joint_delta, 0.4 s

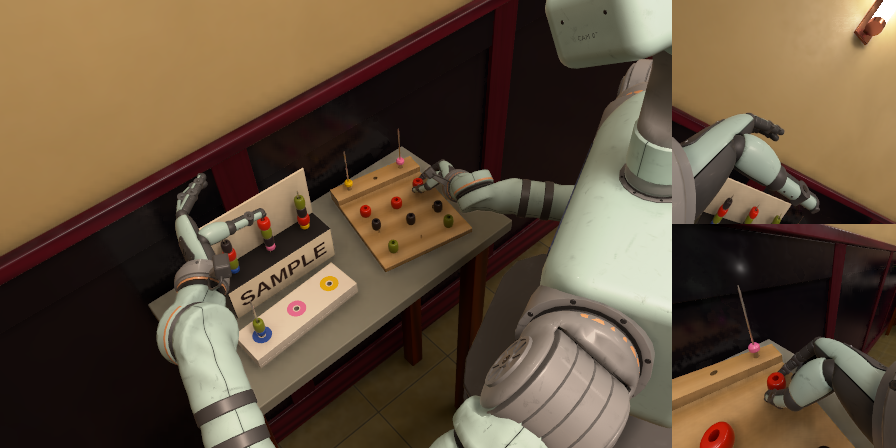R joints -8 20 -11 106 -14 -71 149, 427 -367 26, 76 7 -64, 9 -100 0, 12, tips 13 21 105, 13 53 106, 6 36 62. L joints 31 47 -16 110 113 -33 49, 487 116 402, -7 -100 -4, -98 8 -19, 81, tips 13 10 103, 18 -89 104, 3 -89 105. Torso joints 367. Camera 17 538 962, 40 -56 -72, -87 -47 -12

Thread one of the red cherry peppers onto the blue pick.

R499500503509507494494488t501517495i502485494m500500496
